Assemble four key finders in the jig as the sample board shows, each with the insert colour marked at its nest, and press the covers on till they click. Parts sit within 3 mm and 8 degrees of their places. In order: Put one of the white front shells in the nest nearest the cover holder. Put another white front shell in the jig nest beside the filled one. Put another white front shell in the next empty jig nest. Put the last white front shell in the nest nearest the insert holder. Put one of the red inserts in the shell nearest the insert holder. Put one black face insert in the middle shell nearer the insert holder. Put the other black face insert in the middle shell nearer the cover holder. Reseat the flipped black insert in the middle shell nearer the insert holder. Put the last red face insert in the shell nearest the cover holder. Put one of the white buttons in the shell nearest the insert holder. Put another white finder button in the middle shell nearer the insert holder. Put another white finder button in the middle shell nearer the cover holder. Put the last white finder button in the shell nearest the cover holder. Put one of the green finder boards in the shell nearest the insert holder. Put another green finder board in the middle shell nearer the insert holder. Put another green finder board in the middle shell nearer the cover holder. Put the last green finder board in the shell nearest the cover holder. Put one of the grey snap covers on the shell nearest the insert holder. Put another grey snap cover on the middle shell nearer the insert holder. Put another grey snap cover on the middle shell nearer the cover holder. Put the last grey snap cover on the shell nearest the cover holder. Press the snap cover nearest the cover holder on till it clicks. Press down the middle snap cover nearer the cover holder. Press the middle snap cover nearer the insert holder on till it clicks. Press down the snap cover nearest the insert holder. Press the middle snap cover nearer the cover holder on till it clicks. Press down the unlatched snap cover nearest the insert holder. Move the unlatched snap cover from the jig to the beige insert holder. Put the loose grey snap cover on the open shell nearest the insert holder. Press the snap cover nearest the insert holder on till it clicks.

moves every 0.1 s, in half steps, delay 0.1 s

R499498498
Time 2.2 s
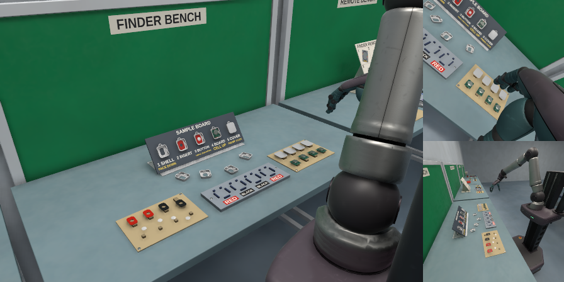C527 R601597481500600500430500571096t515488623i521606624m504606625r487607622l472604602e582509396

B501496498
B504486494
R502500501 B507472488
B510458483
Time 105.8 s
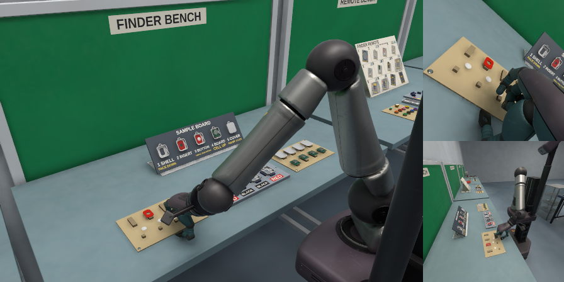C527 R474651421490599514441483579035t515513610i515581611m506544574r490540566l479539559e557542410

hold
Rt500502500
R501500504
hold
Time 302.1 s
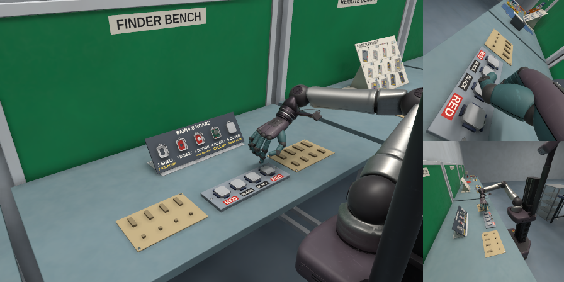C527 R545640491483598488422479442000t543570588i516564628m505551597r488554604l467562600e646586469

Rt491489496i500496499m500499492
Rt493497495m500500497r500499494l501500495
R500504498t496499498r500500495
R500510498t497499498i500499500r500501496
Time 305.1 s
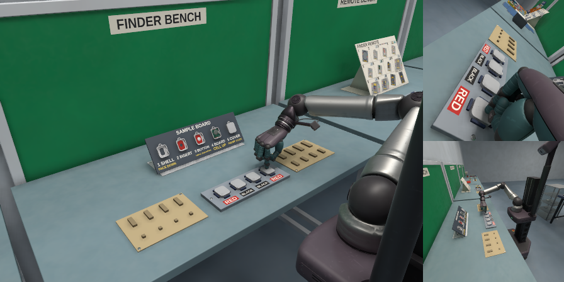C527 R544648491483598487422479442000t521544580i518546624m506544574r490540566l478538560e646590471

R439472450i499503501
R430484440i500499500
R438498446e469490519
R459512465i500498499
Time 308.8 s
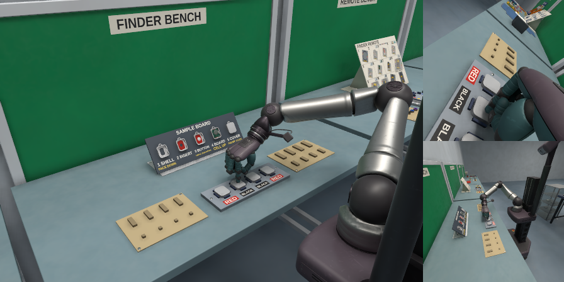C527 R518648471482598487422478442000t521544580i517546624m506543574r490540566l478538560e630584478

hold
R498498498i499504501
R489480490
R462474472
R435472449i499503501
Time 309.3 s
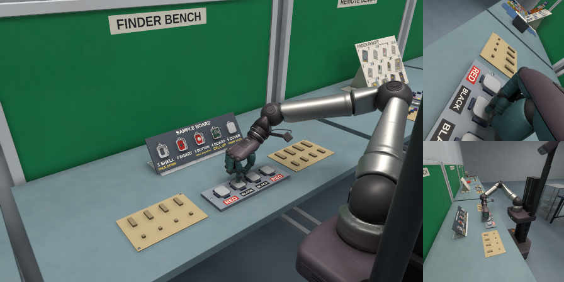C527 R518647471483598488422479442000t521544580i517547624m506543574r490540566l478538560e630583478

R426484442i500501500
R435498447i500502501
R459510465i500501500
R479518480
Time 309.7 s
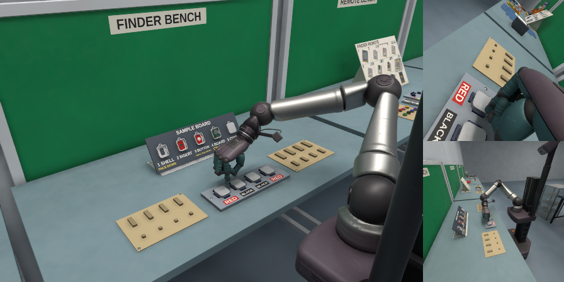C527 R508644464484598488422480441000t521544580i518546624m506544574r490540566l478538560e621579480

R493522493
R498522498
R500520500i500502501
R502516498
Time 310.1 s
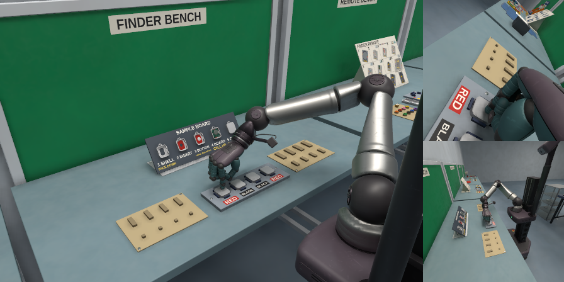C527 R505647462483598488422479442000t521544580i518545624m506543574r490540566l478538560e618579481

R502520500
R502522498i499503501
hold
Ri499504501
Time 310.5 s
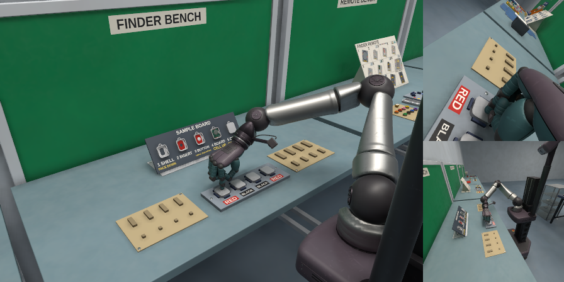C527 R505647462482598487422478442000t521544580i518545624m506543574r490540566l478538560e618580481

hold
R502520500
hold
Ri499505502
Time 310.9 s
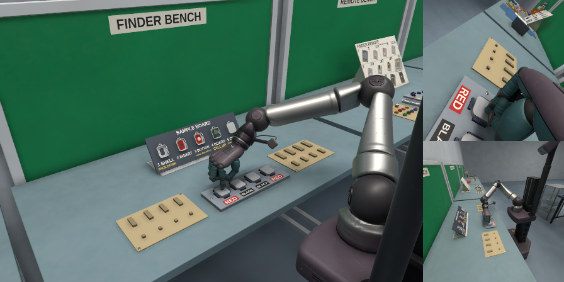C527 R505648461483598487422478442000t521543580i518545623m506543574r490540566l478538560e618580481

hold
Ri499506502
Ri498507502
R502512500
R502498500
R512472504503498494500i498507502
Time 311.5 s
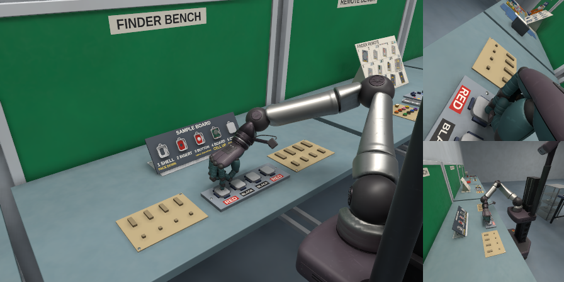C527 R505648462483598487422479442000t521544580i518546624m506543574r490540566l478538560e618580481

R526442512505500493500i498508502
R553422526508500489500i499504501
R579416541510500487500i500499500
R601424552510500487500i500498499e570466440
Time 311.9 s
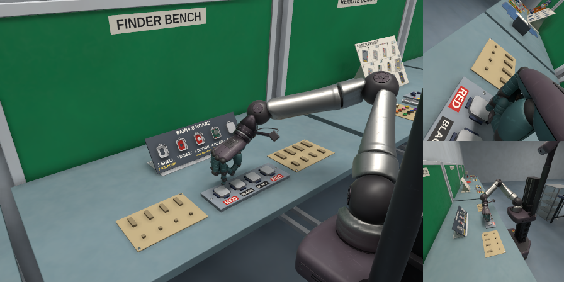C527 R508641463486598489421482441000t521544580i517550625m506543574r490540566l478538560e620575478

R612432560510500487500e574476441
R614440560510500487500i500499500
R610448560510500487500i500498500
R595460549508500487500
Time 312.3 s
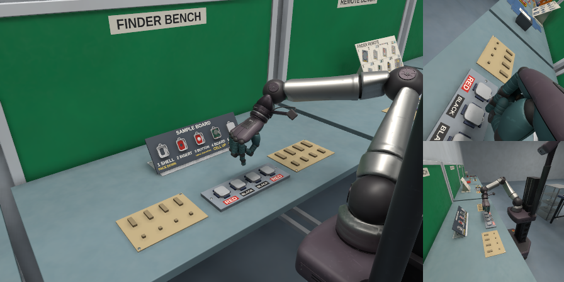C527 R524630472492600495420491441000t521544580i517548624m506543574r490540566l478538560e632570468

R573472538508500487500i500499500
R549482524
hold
hold
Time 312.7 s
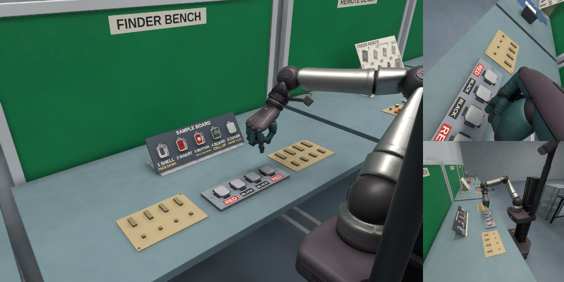C527 R538625480498600499420498441000t521544580i517547624m506543574r490540566l478538560e638568462

hold
hold
R500502498
R498510500498500502500
R494522499495500507500
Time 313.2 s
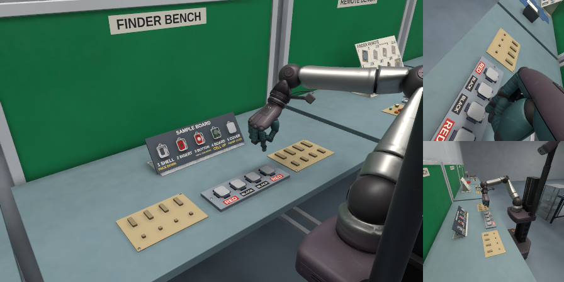C527 R539624480500600500420500440000t521544580i517547624m506543574r490540566l478538560e638568461

R486542502492500511500
R479560503489500517500
R473578504487498516500
R471586506487498518500
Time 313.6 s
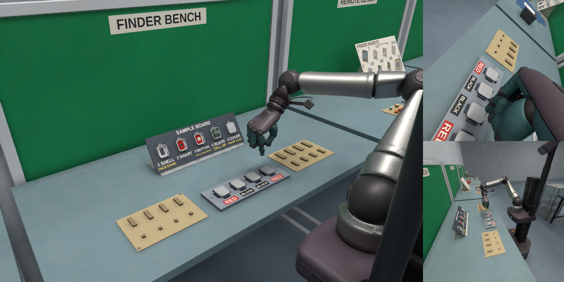C527 R537630481495600496420494440000t521544580i517547624m506543574r490540566l478538560e639572464

R473580504487500516500
R479566503490500515500
R488550500
R494538497497500506500
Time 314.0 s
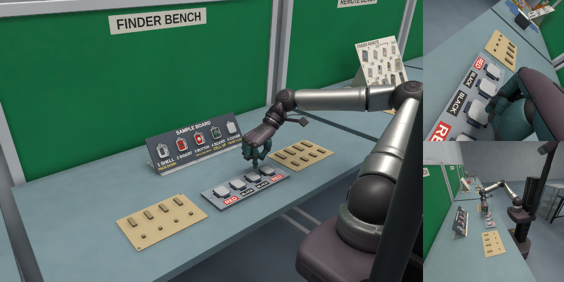C527 R532642481486598489421482441000t521544580i517547624m506543574r490540566l478538560e639583472

R498528498
R500524498
R500518498
R502518500
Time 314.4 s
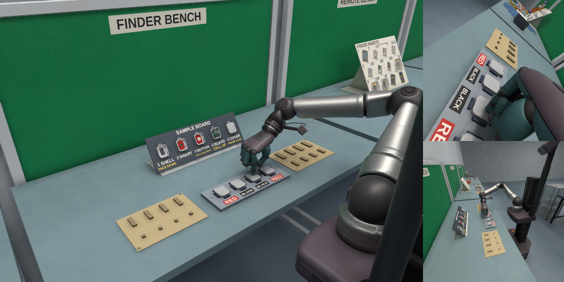C527 R532647481484598487422479441000t521544580i517547624m506543574r490540566l478538560e639587474

R502522500
R502522500
Ri500502501
hold
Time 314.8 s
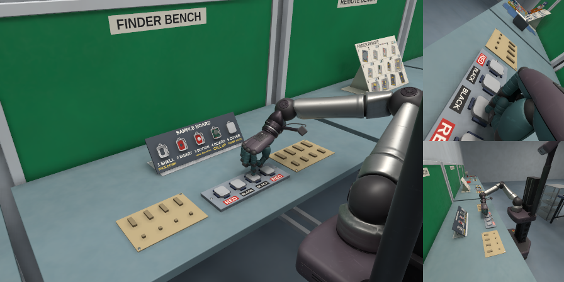C527 R531648481483598487422479441000t521544580i517547624m506543574r490540566l478538560e640587474

hold
Ri499503501
hold
R500510498
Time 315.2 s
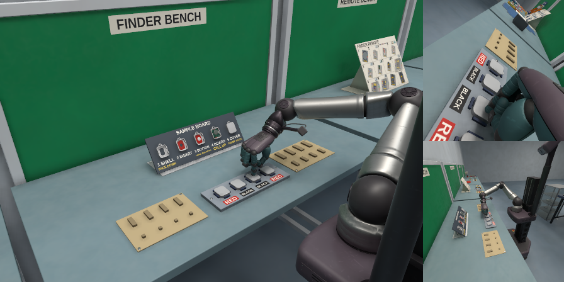C527 R532648481483598487422479441000t521544580i518546624m506543574r490540566l478538560e640587474

R498494498i499504501
R484482485
R457476465
R428474444i499503501
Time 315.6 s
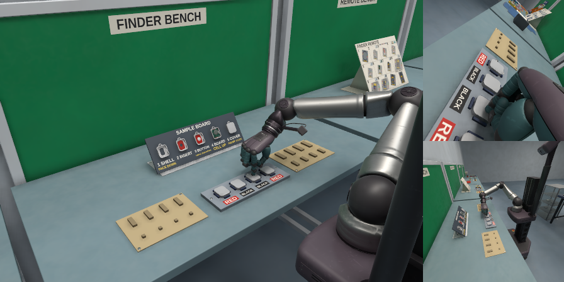C527 R531647481484598487422479441000t521544580i517547624m506543574r490540566l478538560e639587474

R410482429i500502501
R403490424i500501500e427476527
R403496424i500499500
R414500432
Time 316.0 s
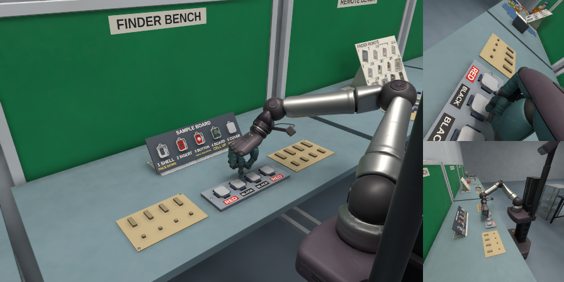C527 R519644472484598488422480441000t521544580i517549625m506543574r490540566l478538560e630582477

R430504444i500499500
R452510460
R473516478
R490520488
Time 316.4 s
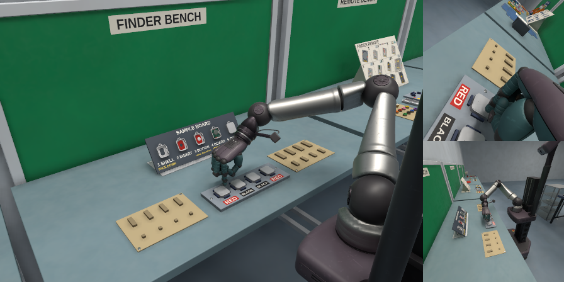C527 R507645463484598488422480441000t521544580i517548625m506543574r490540566l478538560e620579480

R499522496
R500520498
R502518498
R502520500i500501500
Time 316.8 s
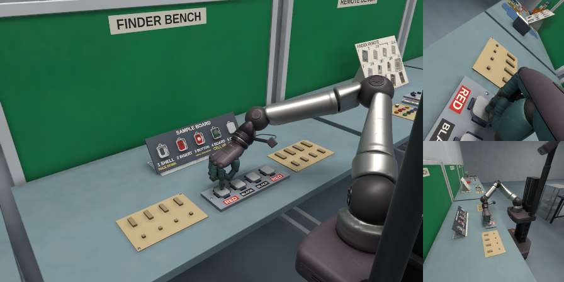C527 R505647461484598488422479441000t521544580i517547624m506543574r490540566l478538560e618580481

R502522500
hold
Ri500501500
hold
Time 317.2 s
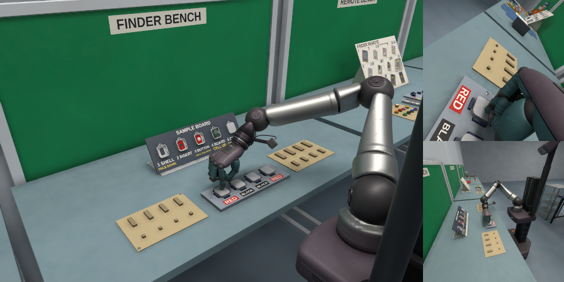C527 R505648461483598487422479441000t521544580i518546624m506543574r490540566l478538560e618581482

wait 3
R502506500
R506488501503500496500
R519460509505500493500
R538432518507500491500i499502501
R566416533510500489500i500501500
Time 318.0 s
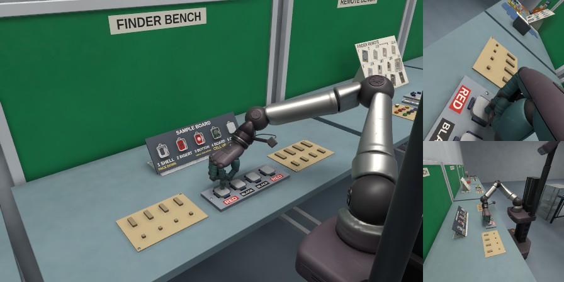C527 R505647462485598488421480441000t521544580i518545624m506543574r490540566l478538560e618579481

R590418545510500487500i500502501
R607426555510500487500
R614436560508500487500
R612444560508500487500
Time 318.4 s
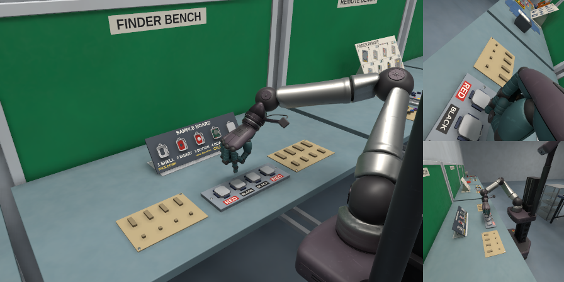C527 R517634468490599493420488441000t521544580i518546624m506543574r490540566l478538560e627572472

R606454557508498487500
R586464546508498487500
R564476532508498489500
R538486518506500491500
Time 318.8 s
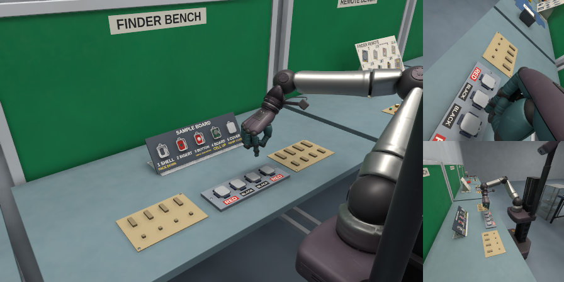C527 R534626478496600498420496440000t521544580i518547624m506543574r490540566l478538560e636569463

hold
hold
hold
hold
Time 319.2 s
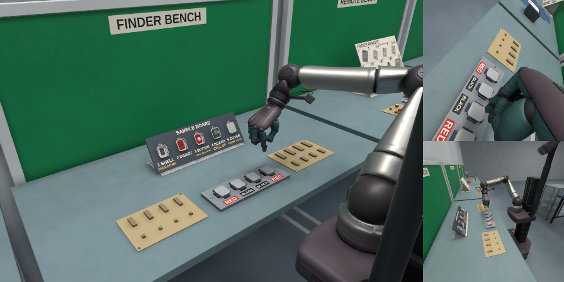C527 R539624480500600500420500440000t521544580i518547624m506543574r490540566l478538560e638567461

hold
R500482498
R500470498
R500484498
R502510498500500502500
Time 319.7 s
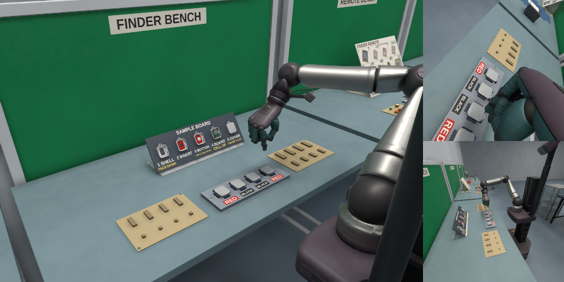C527 R539623480501600500420501440000t521544580i518547624m506543574r490540566l478538560e637567460

R502522498
hold
hold
R500502498
